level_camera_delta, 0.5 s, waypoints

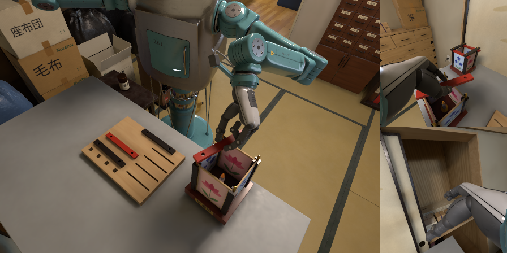R -507 210 622, -14 45 -88, -93 -36 -4, 96, tips 15 -12 123, 21 106 124, 4 106 125. L 94 422 306, -49 82 -31, -55 -1 84, 7, tips 16 -32 124, 15 -63 125, 6 -44 64. Base. Camera 690, 2 77 64, 100 -3 0

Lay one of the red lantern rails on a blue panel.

R500500500 L562516461500470500493t501494498i501506498m500500500
